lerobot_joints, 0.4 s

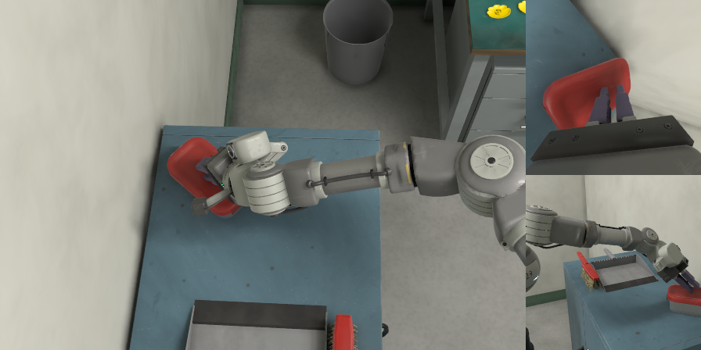R joints 28 94 76 77 43 -47 -22, 773 99 90, 74 7 -66, 66 6 75, 15. Torso joints 272. Camera 221 346 1198, 38 -25 -89, -66 -75 -7
{"j1.pos": 28.3, "j2.pos": 93.8, "j3.pos": 75.9, "j4.pos": 77.3, "j5.pos": 43.5, "j6.pos": -46.6, "j7.pos": -21.9, "grip.pos": 16, "t1.pos": 272.0}

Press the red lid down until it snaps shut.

{"j1.pos": 34.2, "j2.pos": 87.3, "j3.pos": 79.4, "j4.pos": 91.2, "j5.pos": 47.2, "j6.pos": -54.8, "j7.pos": -19.8, "grip.pos": 89, "t1.pos": 270.4}
